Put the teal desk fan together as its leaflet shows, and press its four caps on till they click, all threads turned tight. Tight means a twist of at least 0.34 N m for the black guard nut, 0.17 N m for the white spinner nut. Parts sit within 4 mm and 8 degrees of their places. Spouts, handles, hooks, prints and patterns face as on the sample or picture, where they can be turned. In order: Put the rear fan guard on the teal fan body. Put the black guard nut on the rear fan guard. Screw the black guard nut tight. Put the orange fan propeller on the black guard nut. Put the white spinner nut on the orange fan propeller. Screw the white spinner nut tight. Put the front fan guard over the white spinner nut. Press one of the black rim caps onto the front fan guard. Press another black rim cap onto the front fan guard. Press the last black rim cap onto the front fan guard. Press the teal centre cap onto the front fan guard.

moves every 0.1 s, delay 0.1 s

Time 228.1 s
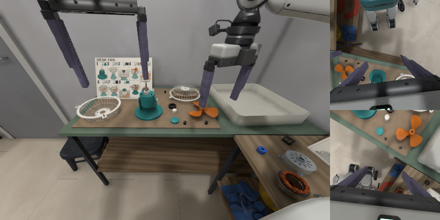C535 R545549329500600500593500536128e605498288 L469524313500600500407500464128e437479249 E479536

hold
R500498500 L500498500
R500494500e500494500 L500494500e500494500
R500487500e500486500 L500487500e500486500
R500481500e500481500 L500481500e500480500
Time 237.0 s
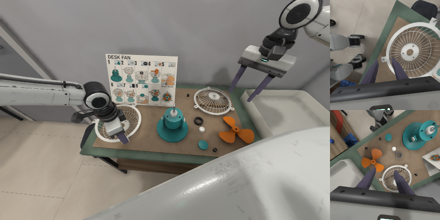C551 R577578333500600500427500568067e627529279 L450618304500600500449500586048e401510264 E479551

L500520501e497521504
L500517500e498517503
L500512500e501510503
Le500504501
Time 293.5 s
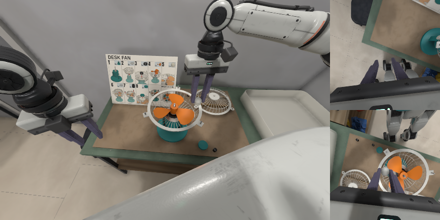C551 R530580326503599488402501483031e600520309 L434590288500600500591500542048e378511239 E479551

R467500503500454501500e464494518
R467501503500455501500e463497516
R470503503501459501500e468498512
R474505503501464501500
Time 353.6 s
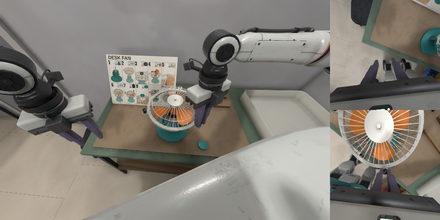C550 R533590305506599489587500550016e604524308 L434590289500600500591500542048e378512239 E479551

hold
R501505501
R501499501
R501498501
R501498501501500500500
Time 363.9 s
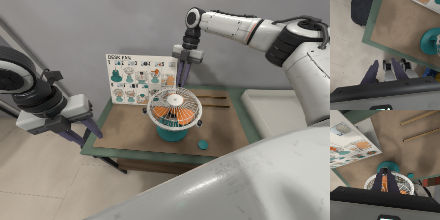C550 R518589362487597479586501449016e577525321 L434589289500600500591500542048e378511239 E479551

hold
R501515500
R501517500
R501520500
R502521500
R502522500
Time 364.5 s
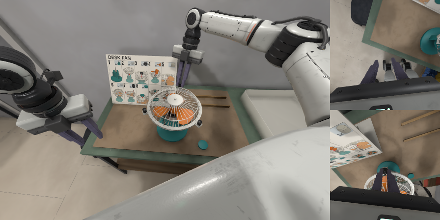C550 R518589363486597480586501448016e577525321 L434589289500600500591500542048e378511239 E479551

hold
hold
R501509500
R501500500
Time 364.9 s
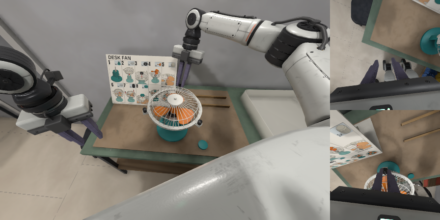C550 R518589363486597480586501449016e577525321 L434589289500600500591500542048e378511239 E479551

R501498501
hold
hold
hold
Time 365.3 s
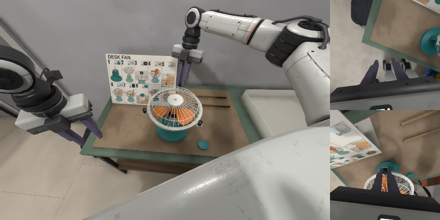C551 R518589361487597479586500449016e577525320 L434589288500600500591500542048e378511238 E479551

R500500500
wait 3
R500500500500500500512
hold
hold
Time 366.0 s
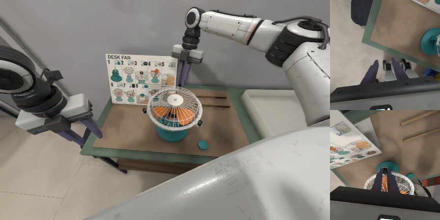C551 R518589361488597479586500448016e577525320 L434589288500600500591500542048e378511238 E479551

hold
hold
hold
R501493501
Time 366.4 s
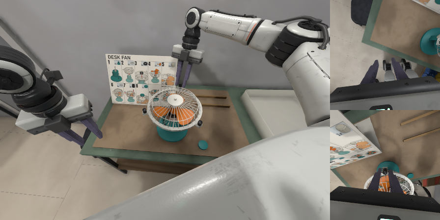C551 R518589361488597479586500448028e577525320 L434589288500600500591500542048e378511238 E479551

R503486501
R509484498500501500500
R519487494500502500532
R531492488500504500500
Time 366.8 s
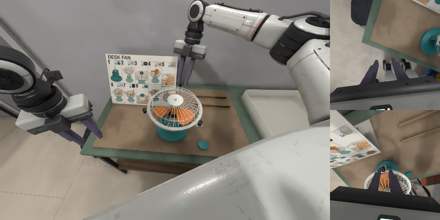C551 R520584361488597479585500448028e579523320 L434589288500600500591500542048e378511238 E479551

R541497482500506500500
R546500476499507500500
R545501472499507500500
R538501467499507500500
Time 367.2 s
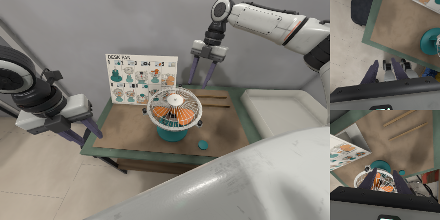C551 R539582352485597481580500440060e596524312 L434589288500600500591500542048e378511238 E479551

R531502463499508500500
R524508460499508500500
R517518457499508500500
R509531453499507500500
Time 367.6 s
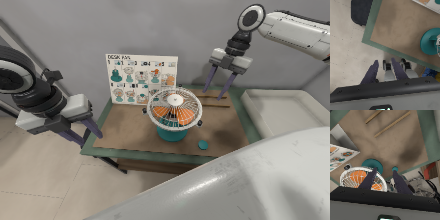C551 R550584339483597483573501432060e614527297 L434589288500600500591500542048e378511238 E479551

R503541449499507500500
R496546447499507500500
R491549448499507500500
R489550457499506500500
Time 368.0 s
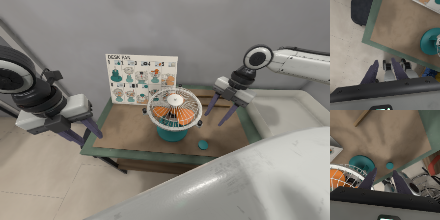C551 R552600317482597485565500424060e625532283 L434589288500600500591500542048e378511238 E479551

R490549468499504500500
R493544481
R497537492500501501500
R499527498
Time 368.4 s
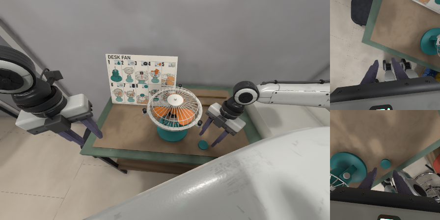C551 R548621302481597485560499420060e626534281 L434589288500600500591500542048e378511238 E479551

R500516500
R500507501
hold
R500500500
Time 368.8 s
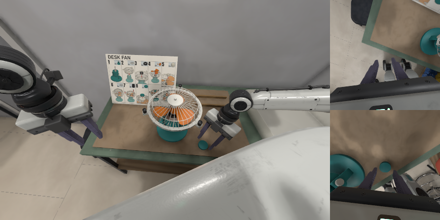C551 R548630302480597485560500420060e624535283 L434589288500600500591500542048e378511238 E479551

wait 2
R500503500
R500507500
R500513500500500499500
R500516500
R500514500
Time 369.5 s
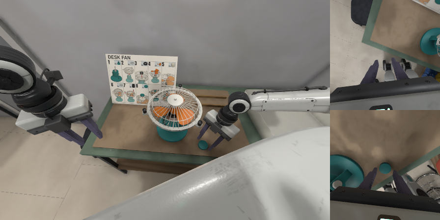C551 R548633302481597485560500420060e624536284 L434589288500600500591500542048e378511239 E479551

R501509500
R500504500
hold
R500500500
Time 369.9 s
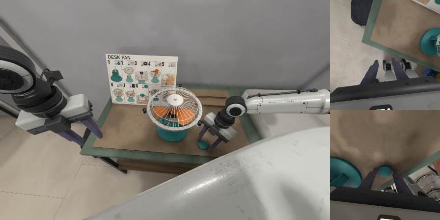C551 R548637302481597485560500420060e623537286 L434589288500600500591500542048e378511238 E479551

R500500500500500500460
R500500500500500500460
R500500500500500500460
hold
R500500500500500500460
R500500500500500500490
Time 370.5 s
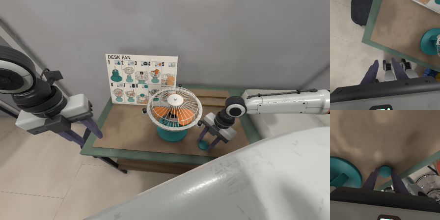C551 R548637302481597485560500420048e623537286 L434589288500600500591500542048e378511238 E479551

R500500500500500500490
R500500500500500500490
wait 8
R500494500
R500486500
R500472500
R500460500
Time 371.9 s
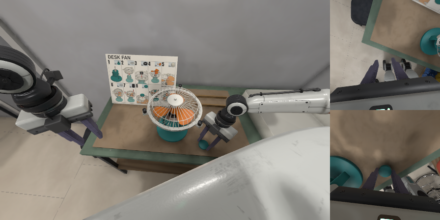C551 R548635302481597485560500420047e623537285 L434589288500600500591500542048e378511238 E479551

R500450500
R500444500
R500441500
R500440500
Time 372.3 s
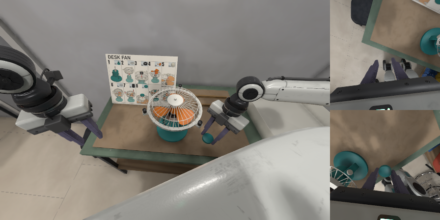C551 R548613302481597486560500420047e627533279 L434589288500600500591500542048e378511238 E479551

R500441500
R499441501
R493444505
R485449510
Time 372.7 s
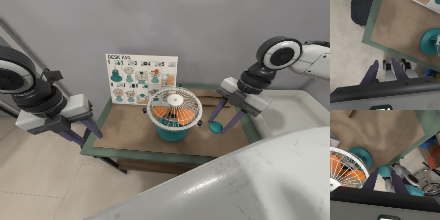C551 R548587302481597486560500420047e627531278 L434589288500600500591500542048e378511239 E479551

R474461518e476488539
R466473524e470485543
R461485528e467486541
R458495529
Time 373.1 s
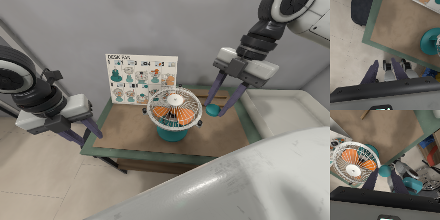C551 R538570309481597485560499420047e618526293 L434589288500600500591500542048e378511239 E479551

R458500530
R459503530
R462509527
R468516523
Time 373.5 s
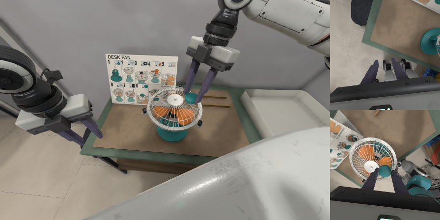C551 R520569322482597485560499420047e601522308 L434589288500600500591500542048e378511238 E479551

R477517517
R486514511
R494508505
hold
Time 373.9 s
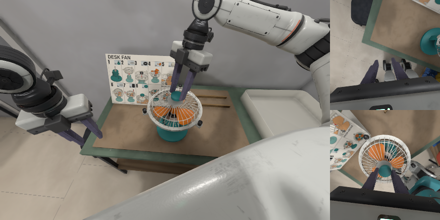C551 R510575329481597485560499420047e592524314 L434589288500600500591500542048e378511238 E479551

hold
R500500500
hold
R499501500
R499502499
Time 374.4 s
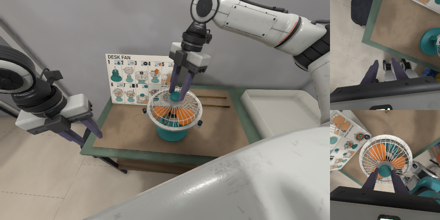C551 R509576329481597485560500420047e592524315 L434589288500600500591500542048e378511238 E479551

R500504499
R500505500
R500505500
R500505500
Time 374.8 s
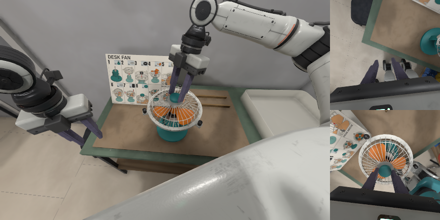C551 R509577329481597485560500420047e592525315 L434589288500600500591500542048e378511238 E479551

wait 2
R500503500
R500505500
R500507500
R500509500
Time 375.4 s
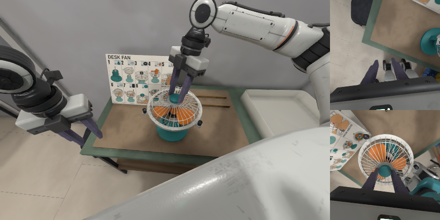C550 R509579329481597486560500420047e592526315 L434589289500600500591500542048e378511239 E479551

R500512500
R500514500
hold
R501514500
hold
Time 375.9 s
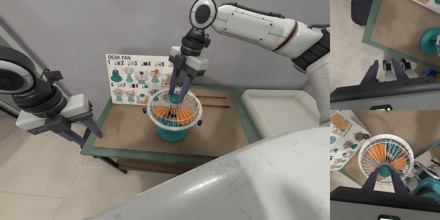C550 R509579330480597486560501420047e592526315 L434589289500600500591500542048e378511239 E479551

hold
R501516500
R501517500
R501519500
R501520500
hold
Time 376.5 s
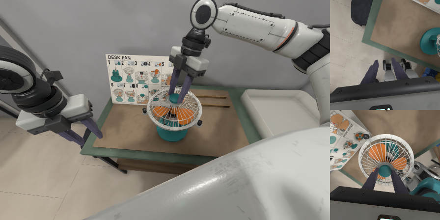C550 R509579330480597486560501420047e592526315 L434589289500600500591500542048e378511239 E479551

hold
R501509500
R501500500e499495500
R501498500
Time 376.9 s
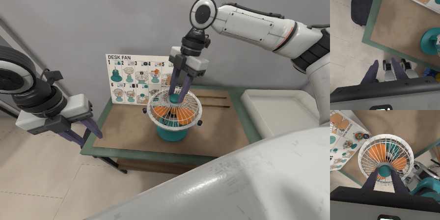C550 R509579329480597485560500420047e592526315 L434589288500600500591500542048e378511239 E479551

hold
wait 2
R500500500500500500500
hold
hold
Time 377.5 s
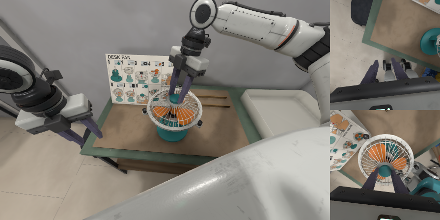C551 R509579329481597486560500420047e592525314 L434589288500600500591500542048e378511238 E479551

hold
R500500500500500500512
hold
hold
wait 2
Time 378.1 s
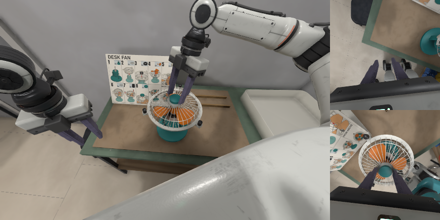C551 R509579329481597486560500420059e592525314 L434589288500600500591500542048e378511238 E479551

hold
R500493500
R502484500500499499521
R507472499
R515465498501500499500
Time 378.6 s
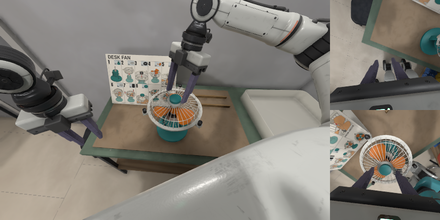C551 R509575329481597486560500420080e592524314 L434589288500600500591500542048e378511238 E479551

R526467498502501498500
R536475497502500497500
R543486496502500496500
R546496495502500496500
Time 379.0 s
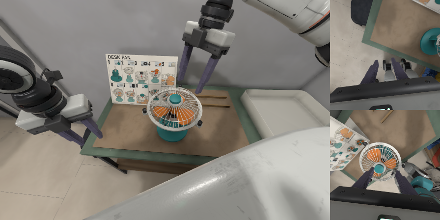C551 R522561328484598489560500420080e597520311 L434589288500600500591500542048e378511238 E479551

R543500496502500496500
R537500497502500496500
R526500498502500497500
R516500498
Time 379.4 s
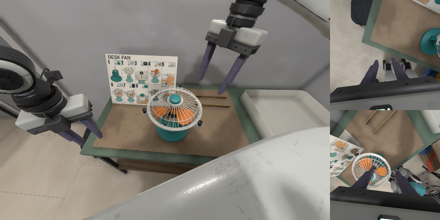C551 R540561326489599492560500420080e609522302 L434589288500600500591500542048e378511238 E479551

R507500499
hold
hold
hold
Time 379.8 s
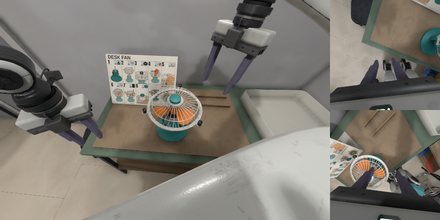C551 R543561326490599493560500420080e611522300 L434589288500600500591500542048e378511238 E479551

hold
hold
hold
hold
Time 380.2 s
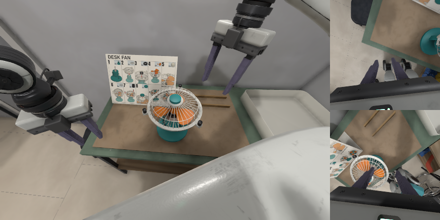C551 R542561326490599493560500420080e611522300 L434589288500600500591500542048e378511238 E479551

hold
hold
hold
hold
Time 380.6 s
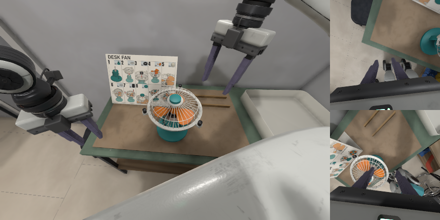C551 R542561326490599493560500420080e611522300 L434589288500600500591500542048e378511238 E479551

done
